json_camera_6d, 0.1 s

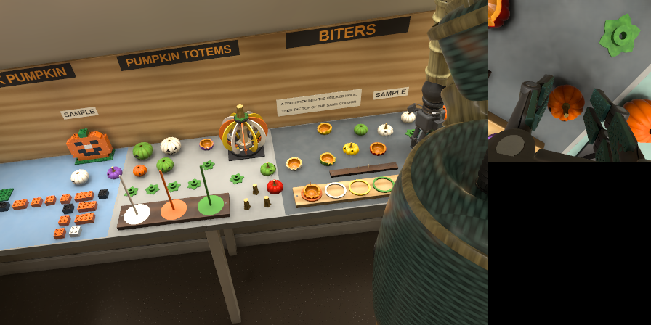R 657 -69 1477, 12 74 67, 90 -36 23, 56. Base. Camera 1054, -12 -73 -67
{"arm": {"position": [0.657, -0.069, 1.477], "rotation": [-0.412, -0.573, 0.709, 0.903, -0.361, 0.233], "gripper": 0.056}, "base": [0.000, 0.000, 0.000]}

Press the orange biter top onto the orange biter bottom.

{"arm": {"position": [0.658, -0.068, 1.478], "rotation": [-0.412, -0.575, 0.707, 0.903, -0.362, 0.232], "gripper": 0.056}, "base": [0.000, 0.000, 0.000]}
